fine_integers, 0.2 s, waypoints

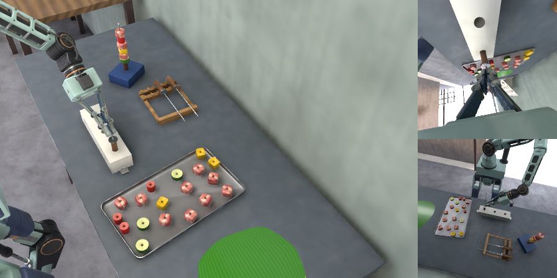R 421 71 128, 12 -76 -64, 99 16 -1, 3. Base. Camera 212 -843 1042, 36 58 -73, 86 -52 1
42081,7084,12794,15367,18152,-7255,271,0,0,0

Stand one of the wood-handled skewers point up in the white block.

42081,7082,12192,15374,18157,-7251,0,-12,-12,1
